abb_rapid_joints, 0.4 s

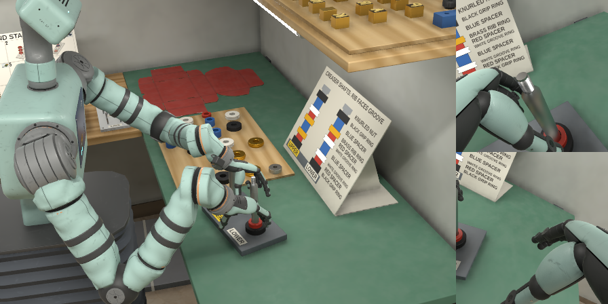R joints 20 13 11 129 77 -131 68, 440 -221 967, 0 35 -94, 100 0 0, 81, tips 13 -10 103, 18 89 104, 3 90 105. L joints 52 15 -52 101 45 -108 131, 494 -51 918, 13 -39 -91, -94 -33 1, 48, tips 12 2 105, 13 -80 106, 5 -37 60. Torso joints 272. Base. Camera 293 -1304 1765, 10 87 -49, 99 -15 -6
T_ROB_R: MoveAbsJ [20.5,13.3,11.0,128.9,77.5,-130.8,68.4], vmax, fine, tool0;
T_ROB_R: g_MoveTo 80.6;
T_ROB_R: Set_thumb [12.6,-10.3,103.3];
T_ROB_R: Set_index [17.8,89.0,104.3];
T_ROB_R: Set_middle [3.4,89.6,105.3];
T_ROB_L: MoveAbsJ [51.6,15.3,-51.7,101.3,45.1,-108.4,130.8], vmax, fine, tool0;
T_ROB_L: g_MoveTo 48.3;
T_ROB_L: Set_thumb [12.0,2.3,104.9];
T_ROB_L: Set_index [12.6,-80.3,105.8];
T_ROB_L: Set_middle [5.3,-36.7,60.1];
Set_torso [271.7];
Set_base [0.0,0.0,0.0];

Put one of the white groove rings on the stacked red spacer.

T_ROB_R: MoveAbsJ [20.6,13.4,10.9,129.0,77.6,-131.1,68.8], vmax, fine, tool0;
T_ROB_L: MoveAbsJ [55.0,15.3,-40.6,110.1,60.7,-127.6,133.9], vmax, fine, tool0;
T_ROB_L: Set_thumb [12.6,2.2,104.9];
T_ROB_L: Set_index [12.7,-81.1,105.7];
T_ROB_L: Set_middle [5.3,-36.8,61.6];
